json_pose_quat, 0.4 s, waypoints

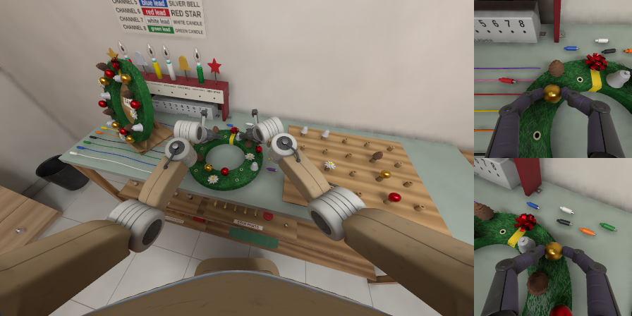R 633 -61 58, 69 15 -71, 22 -98 0, 24, tips 0 -20 145, 0 21 146. L 629 116 58, 70 -12 -71, -17 -99 0, 24, tips 0 19 145, 0 -21 145. Base. Head 0 50. Camera 101 0 541, 64 0 -77, 0 -100 0
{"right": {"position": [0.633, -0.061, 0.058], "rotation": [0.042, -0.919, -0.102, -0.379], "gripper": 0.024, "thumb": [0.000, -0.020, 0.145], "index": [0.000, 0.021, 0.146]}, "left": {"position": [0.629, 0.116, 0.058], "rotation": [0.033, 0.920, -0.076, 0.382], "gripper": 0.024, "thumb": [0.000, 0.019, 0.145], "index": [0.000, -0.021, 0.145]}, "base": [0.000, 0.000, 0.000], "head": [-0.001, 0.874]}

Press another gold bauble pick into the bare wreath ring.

{"right": {"position": [0.632, -0.062, 0.046], "gripper": 0.009, "thumb": [0.000, 0.012, 0.129], "index": [0.000, -0.026, 0.116]}, "left": {"position": [0.628, 0.117, 0.046], "rotation": [0.032, 0.921, -0.076, 0.382], "gripper": 0.009, "thumb": [0.000, -0.012, 0.128], "index": [0.000, 0.025, 0.118]}}
